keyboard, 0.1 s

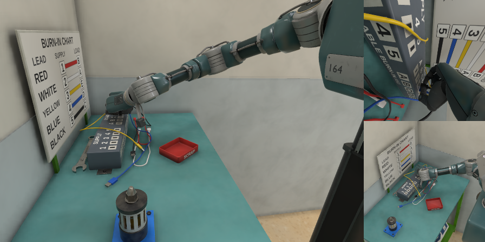R -236 301 773, -12 60 79, -98 3 -17, 2, tips 17 34 107, 18 57 109, 7 46 62, -10 43 56, -22 42 51. Base. Camera 1194, 2 39 92, 100 -4 0

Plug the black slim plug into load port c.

> f1 x2 thumb 0 2 -1 index 0 -2 -1
